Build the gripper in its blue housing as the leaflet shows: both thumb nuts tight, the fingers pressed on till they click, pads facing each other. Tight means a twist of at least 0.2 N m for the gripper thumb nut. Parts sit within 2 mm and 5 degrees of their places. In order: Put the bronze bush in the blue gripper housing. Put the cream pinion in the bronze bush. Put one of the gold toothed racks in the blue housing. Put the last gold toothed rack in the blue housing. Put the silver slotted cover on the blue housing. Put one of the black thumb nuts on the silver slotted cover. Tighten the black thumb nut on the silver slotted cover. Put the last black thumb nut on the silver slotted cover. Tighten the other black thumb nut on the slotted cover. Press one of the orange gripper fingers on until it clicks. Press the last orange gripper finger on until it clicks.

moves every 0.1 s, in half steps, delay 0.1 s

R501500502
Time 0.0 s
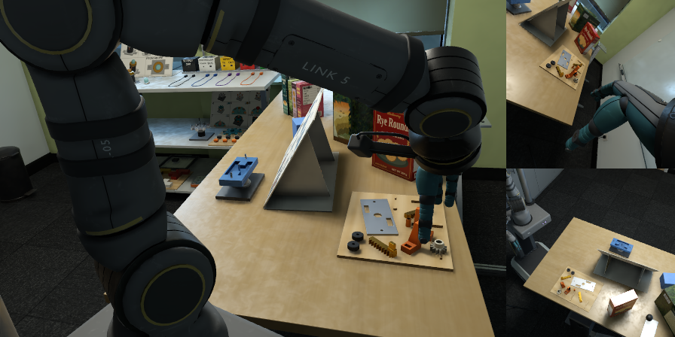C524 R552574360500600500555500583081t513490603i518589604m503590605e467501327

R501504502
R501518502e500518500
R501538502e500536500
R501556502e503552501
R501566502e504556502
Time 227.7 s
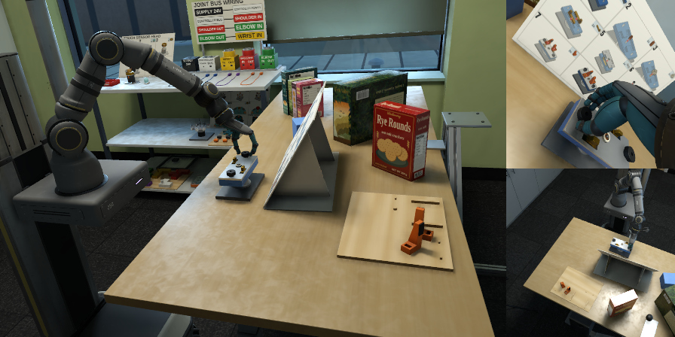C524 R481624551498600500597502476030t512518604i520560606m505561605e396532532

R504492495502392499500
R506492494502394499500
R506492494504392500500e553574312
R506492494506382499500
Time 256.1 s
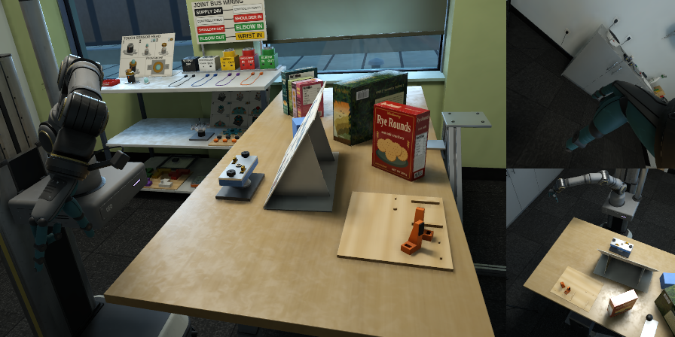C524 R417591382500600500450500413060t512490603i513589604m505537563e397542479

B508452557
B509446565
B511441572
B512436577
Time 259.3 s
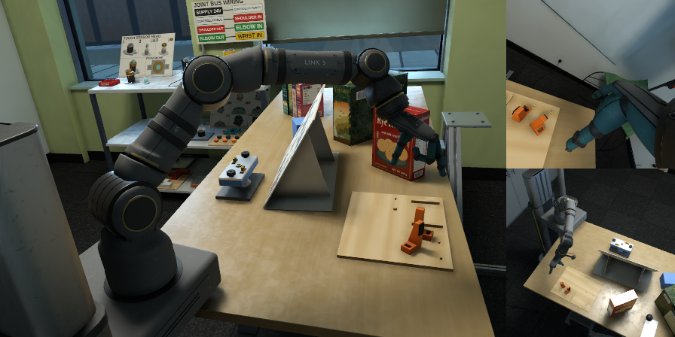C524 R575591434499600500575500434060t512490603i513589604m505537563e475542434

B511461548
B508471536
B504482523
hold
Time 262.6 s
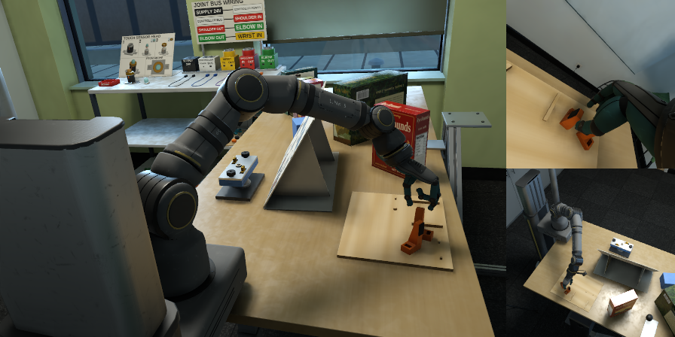C524 R585625451500600501583500444020t513517605i513562605m505537562e490551444

R502530499
R500522500
hold
hold
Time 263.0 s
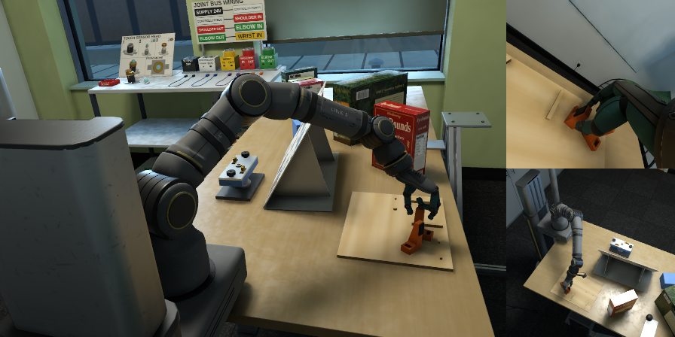C524 R585631451500600501582500443020t513517605i513562605m505537562e491554445

hold
R500500500
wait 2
Rt500507500i500494500
hold
Ri500494500
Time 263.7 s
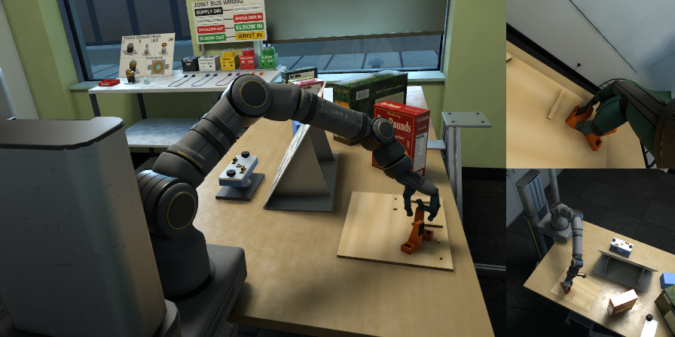C524 R585632451500600501582500443018t513518605i513561606m505537562e491554445

Rt500505500i500494500
Rt500504500i500494500
Rt500505500i501494500
Rt500502499i500497499
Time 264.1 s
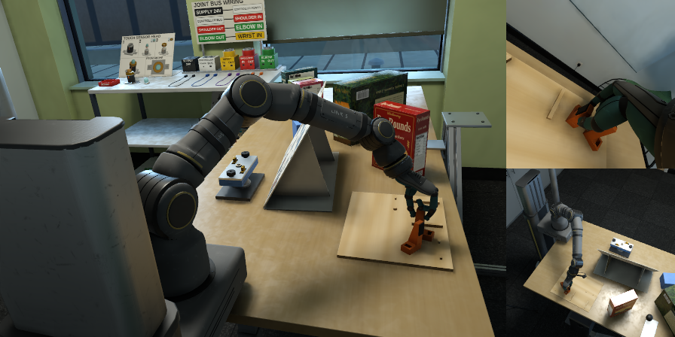C524 R585632451500600501582500443008t513525605i513554606m505537562e491554445

Rt500509497i501491497m500500499
Rt501516494i502484493m500500497
Rt502521492i504480492
Rm500500497
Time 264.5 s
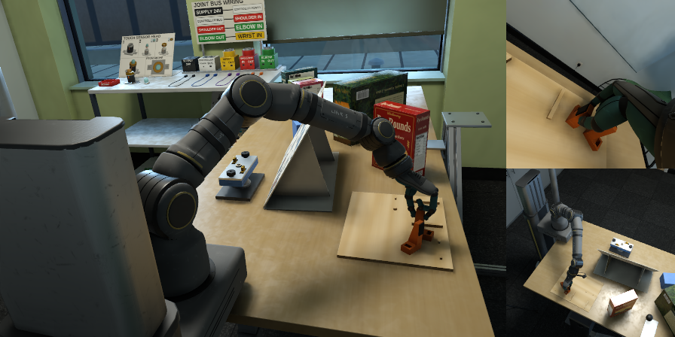C524 R585632451500600501582500443006t513526604i513551605m505537561e491554445

Rm500500497
Rt504519493i497481491
Rt508518493i495481491m500500497
hold
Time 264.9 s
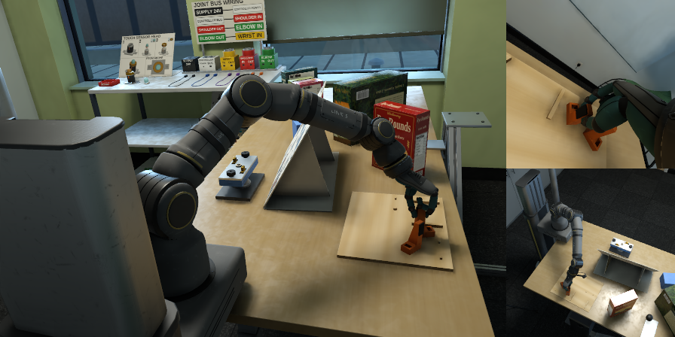C524 R585632451500600501582500443002t508529603i522549605m505537557e491554445

Rt511519493m500500498
Ri501482493m500500498
hold
R500492500t502520493i501483493m500501498
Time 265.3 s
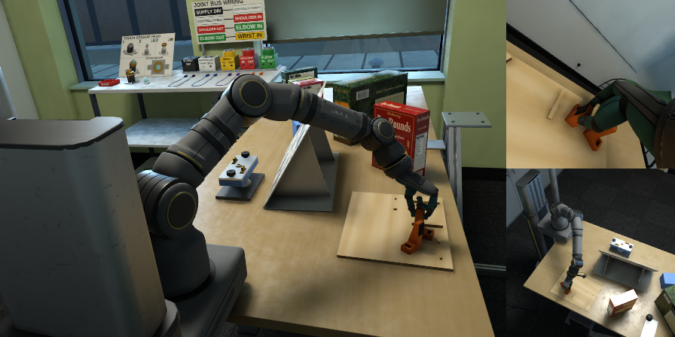C524 R585632451500600501582500443005t515526604i515550605m505537555e491554445

R500478500
R500450500t501517494i500483493
R497416502i503484494
R483384506
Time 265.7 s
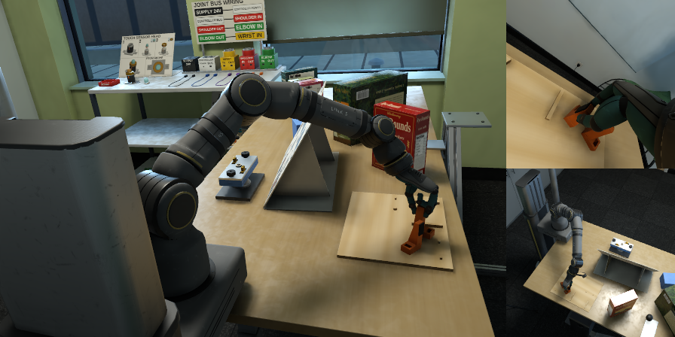C524 R585629451500600501582500443005t517527604i513551605m505538553e491553445

R457360515500496500500t500516495
R428354524498494501500
R401356531498492501500
R384364537498492501500
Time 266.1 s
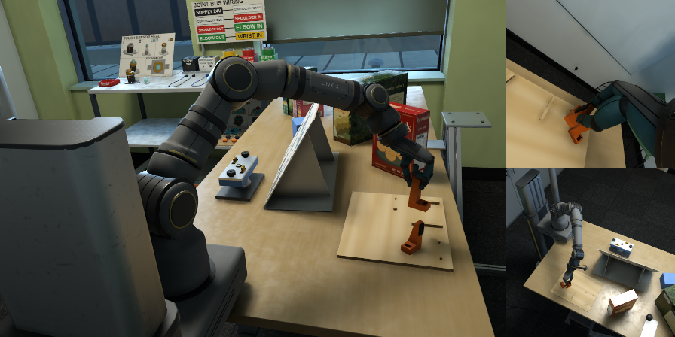C524 R580609452501600501583500444005t517526604i513551605m505538553e484543442

R377368541500492500500t499516494i503485494
R374372543500492500500
R373376546498490501500
R374378550499490503500
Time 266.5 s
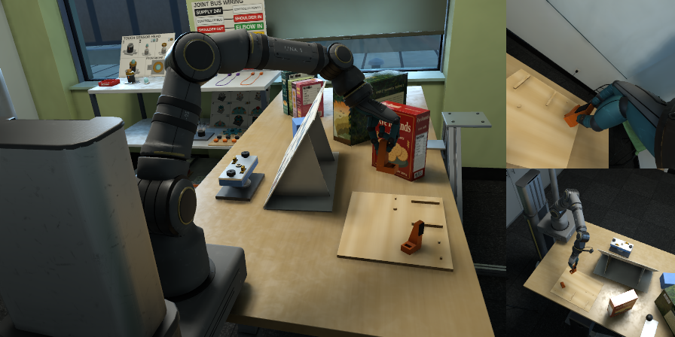C524 R562588459501600501586499448005t516527604i514551605m505538553e468530435

R372382556499490503500
R370386564499490503500t499515495i502484494
R367394571498490501500
R363412578498488501500
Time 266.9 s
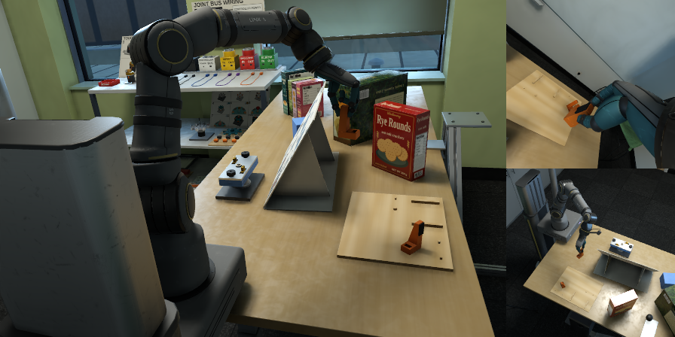C524 R542569467501600501588500453005t516527604i514552605m505538553e458523424

R357438589498488501500
R354472598498488501500
R353506605500488500500
R360538608500488500500
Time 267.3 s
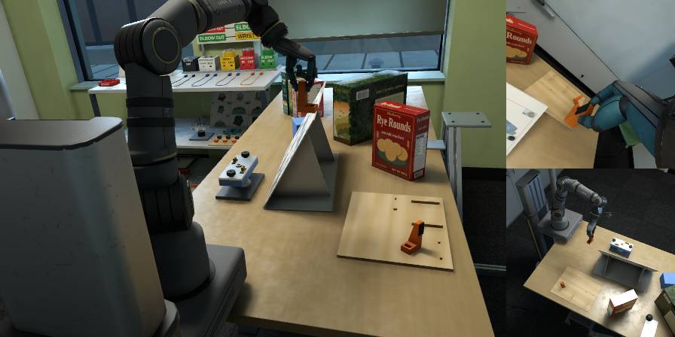C524 R520558480501600501591500459005t514527604i514552605m505538553e454522422

R368566606501488502500
R382588602499488503500
R393610597499490503500
R403624591500490500500
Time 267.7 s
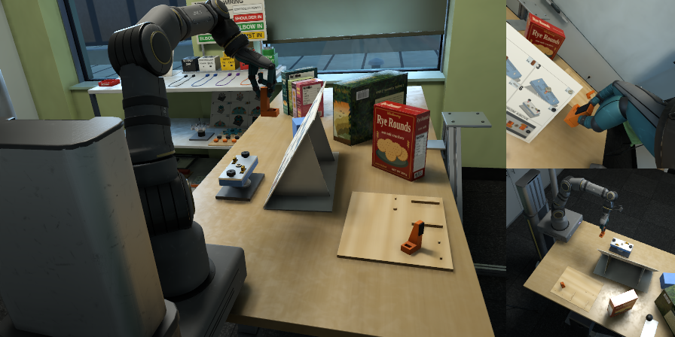C524 R498566497501600501594499465005t514527604i514552605m505538553e449525429

R411634588500492500500
R417634582501492502500
R422630579501492502500
R432620568
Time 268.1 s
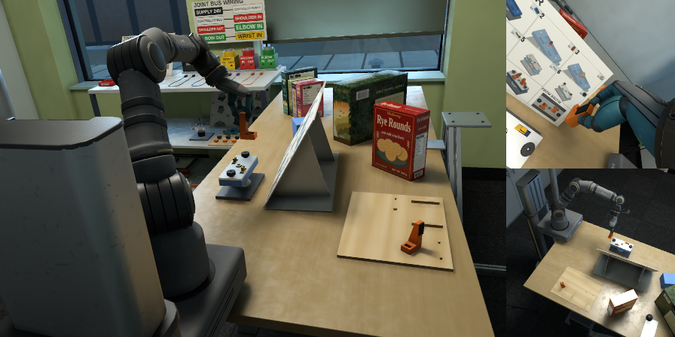C524 R484586511501600500595499470005t514527604i514552605m505538553e443532440

R450606552503494501500
R467586534
R483562518
R493540507
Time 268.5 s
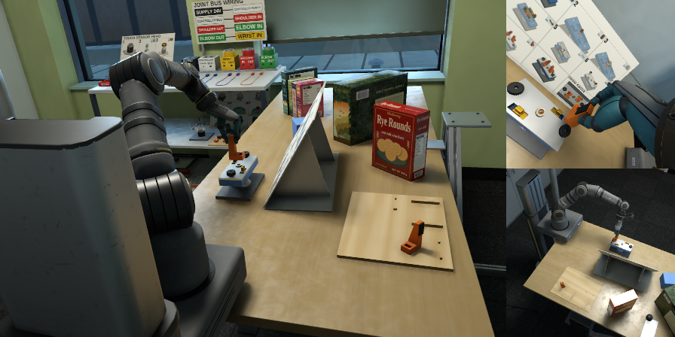C524 R474604521501600501596500473005t514527604i514552605m505538553e439540449

hold
hold
hold
hold
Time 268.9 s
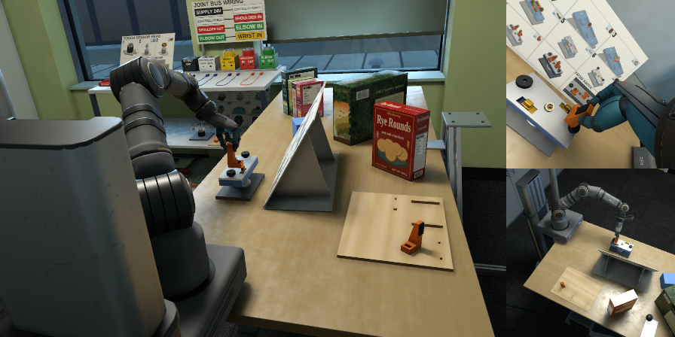C524 R473609522500600501596500473005t514527604i514552605m505538553e438542450

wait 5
R503500505497500499500
R505500511496500500500
R505502520493500500500
R507502526490502499500
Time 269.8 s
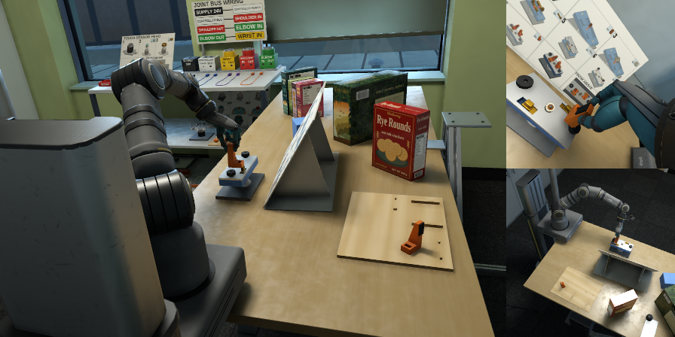C524 R473609523500600500596500473005t514527604i514552605m505538553e438543451

R508504524
R505504520493502500500
hold
hold
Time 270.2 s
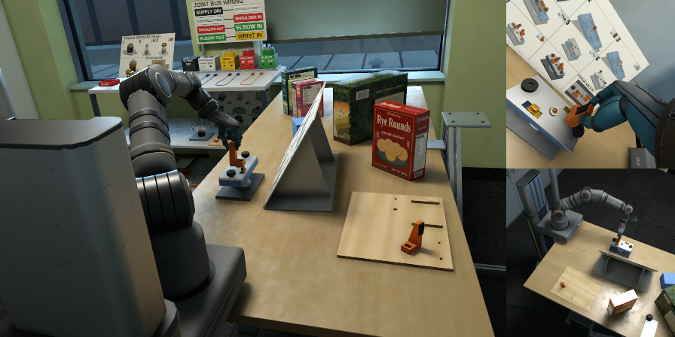C524 R474610527501600495596498472005t514527604i514552605m505538553e440550457

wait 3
R503500501
R503502501
R503506501
R502508499t502515495
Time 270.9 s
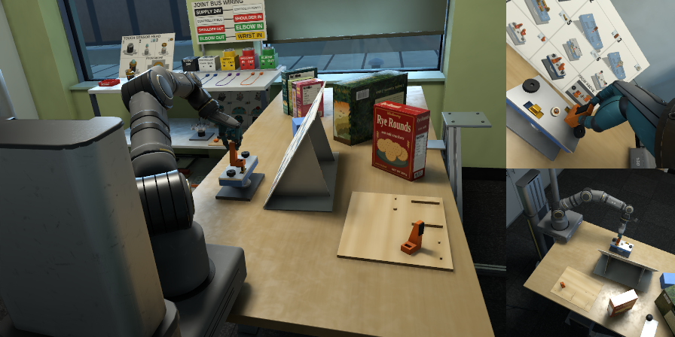C524 R474610527501600495596498472005t514527604i514552605m505538553e440550457

R502510499
R502512499
R502512499
R502512499
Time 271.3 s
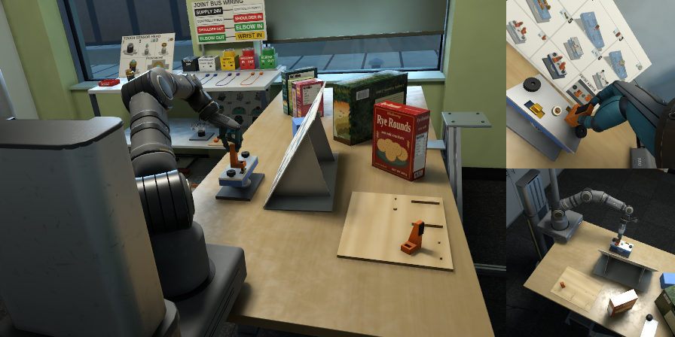C524 R474612527501600495596498472006t514527604i514552605m505538553e440550457

R502512499
R500512500
hold
hold
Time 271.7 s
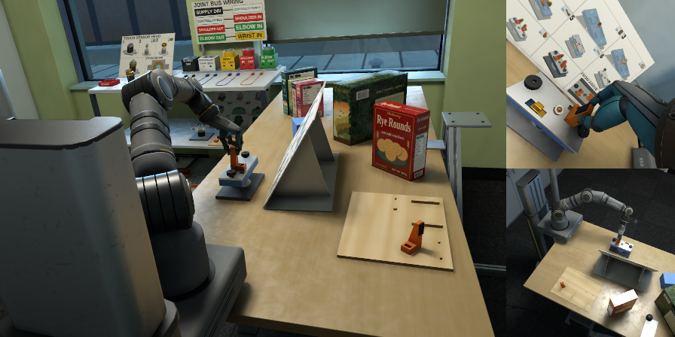C524 R474614527501600495596498472005t514527604i514552605m505538553e440551457

R502502499
R502500499
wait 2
R503502498t502518493i502481492
R505506497t502519493i502480492
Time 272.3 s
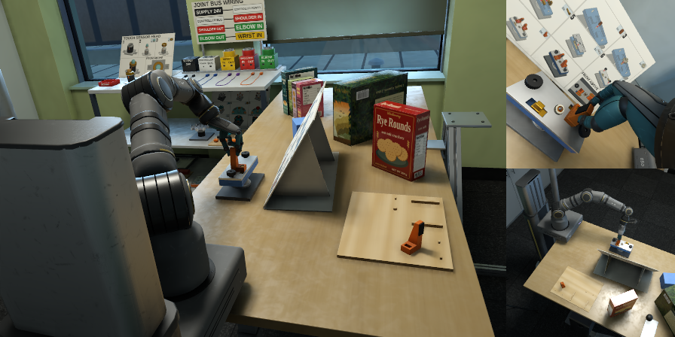C524 R474614527501600495596498472006t514527604i514552605m505538553e440551458

R505510497
R507512496
R508514497
R510516496i503482492
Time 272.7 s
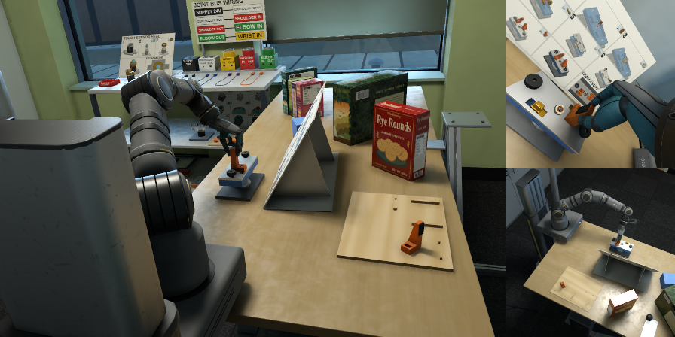C524 R474615527501600495596498473006t514526604i513551605m505538553e440551457

R510520496
R510522494
hold
Rt501523492
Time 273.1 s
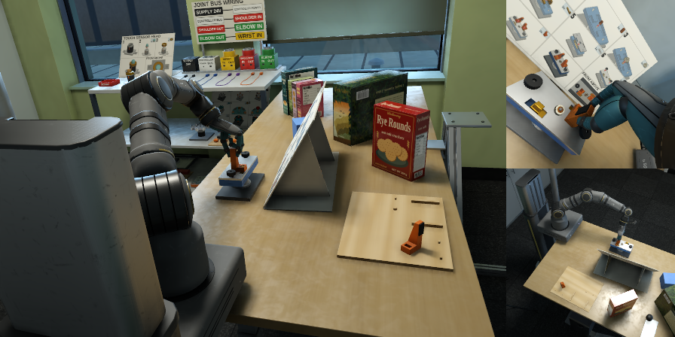C524 R475615526501600496596498473007t514524605i513548604m505538553e440551457

hold
hold
hold
R500504500
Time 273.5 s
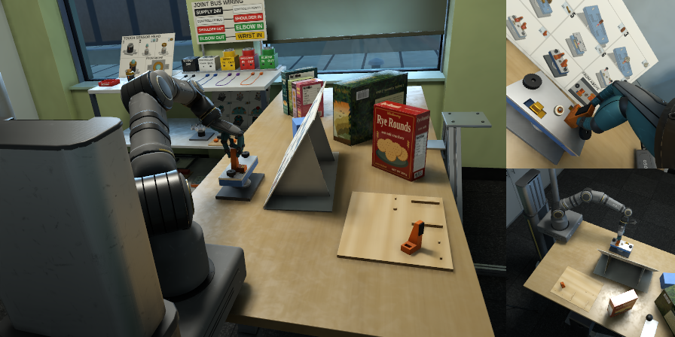C524 R475616526501600496596498473007t514523605i514548604m505538553e440551457

R495494503
R495490503
R495490503
R498490501
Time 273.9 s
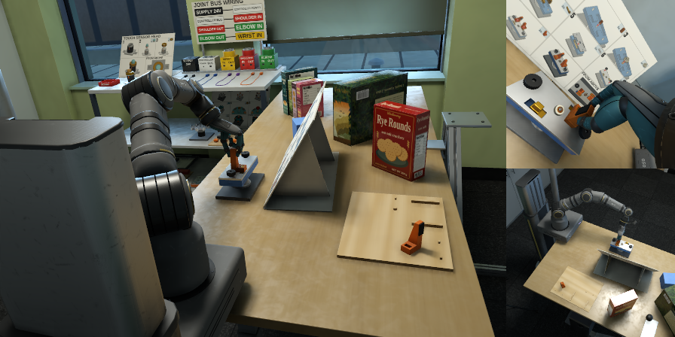C524 R475615527501600495596498472006t514525605i513549604m505538553e440551457

Rt501521493i503482493
hold
hold
Rt502519493i504479491
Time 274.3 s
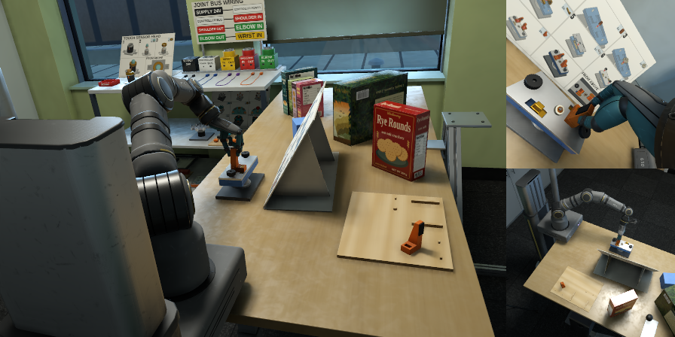C524 R475614527501600495596498472006t513526605i513551605m505538553e440551458

hold
R500496500t501516494i503483493
R500498500t501514495i503484494
Rt501513496i503486495
Rt501512496i502487495
Rt501511496
Rt501511497i501488496
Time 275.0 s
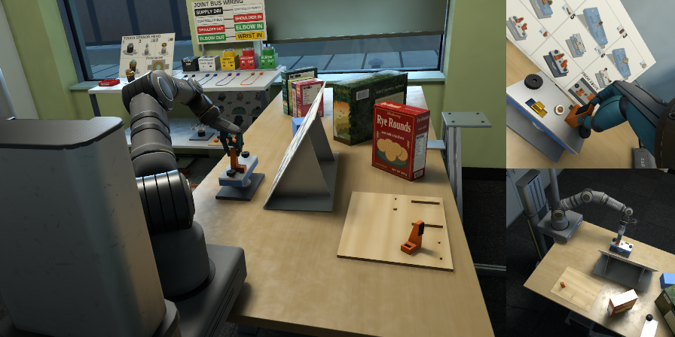C524 R475615527501600495596498472006t514526605i514551605m505538553e440551458

Rt501511497
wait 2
Rt500505499i501494498
Rt500499500i500499500
Ri500501500
Rt500499500i500502500
Rt500498500i500502500
